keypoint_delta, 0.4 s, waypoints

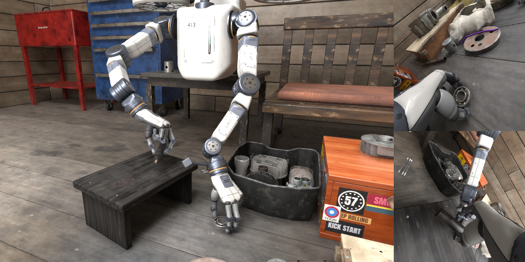R -116 292 774, 5 98 -20, 100 -5 1, 20, tips 15 30 124, 24 65 125, 6 65 125, -10 43 56, -22 42 51. L 79 479 672, -7 100 -4, -53 0 85, 59, tips 15 -11 124, 24 -86 126, 6 -84 126, -10 -40 66, -22 -39 60. Camera 497, 0 28 96, 100 0 0

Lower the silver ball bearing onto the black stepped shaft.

R493497526530482446500482450t502526490i498488496m499487494r500500500l500500500 L500500500507500488493499511t500493500i500506500m500508500r500500500l500500500
